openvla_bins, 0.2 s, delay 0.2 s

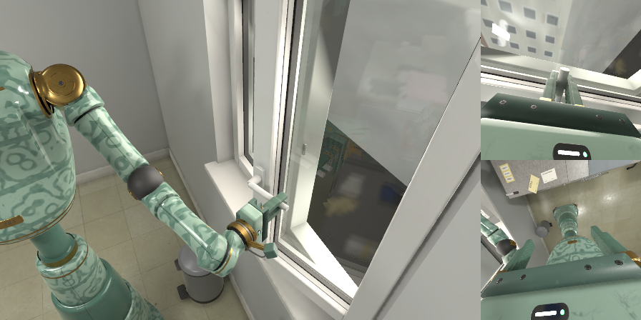R -499 60 514, 2 73 68, -90 31 -30, 110. L 101 100 793, 71 -49 51, 2 74 68, 17. Camera 2030, -2 -74 -68

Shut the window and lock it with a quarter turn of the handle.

128 128 128 128 128 128 255 147 117 140 129 142 141 1
